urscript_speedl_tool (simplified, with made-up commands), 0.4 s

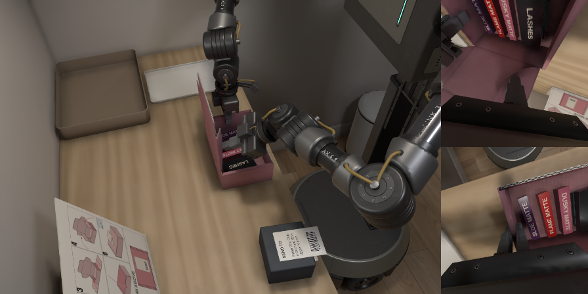R -5 915 907, 0 100 0, 23 0 -97, 9. L -7 829 718, -72 66 22, -3 28 -96, 0. Camera 1770, -2 76 65, 100 3 0

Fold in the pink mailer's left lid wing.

right: speedl(in_tool([0.000, 0.001, 0.000, 0.00, 0.00, 0.00]), a=5)
right: rq_move(241)
left: speedl(in_tool([-0.026, -0.001, 0.046, -0.08, -0.24, -0.01]), a=5)
left: rq_move(255)
